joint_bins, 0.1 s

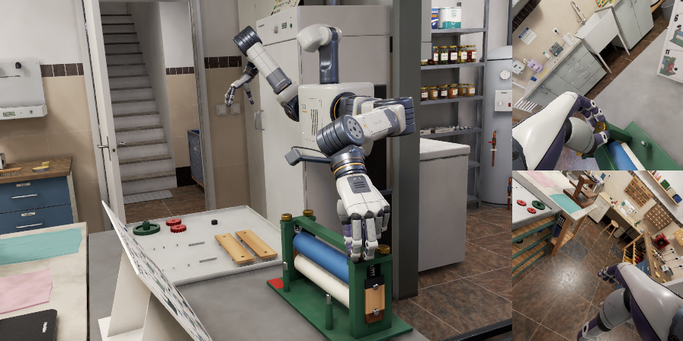R joints 148 15 74 104 68 94 57, 193 -596 379, 0 0 -100, 100 0 0, 96, tips 15 -12 123, 21 106 124, 4 106 125, -13 107 122, -28 104 102. L joints 99 74 -103 43 65 -66 56, 483 825 180, -1 0 -100, -19 -98 0, 14, tips 19 -32 124, 25 -61 125, 5 -61 125, -10 -42 56, -22 -42 51. Torso joints 747. Base. Camera 914 1488 501, -34 -92 -20, -93 36 -6

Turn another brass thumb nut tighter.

128 128 128 128 128 128 128 255 128 128 128 128 128 128 128 128 128 128 128 128 128 128 128 127 132 131 130 134 134 113 0 128 128 128 128 128 128 128 128 128 128 128 128 128 128 128 128 128 128 128
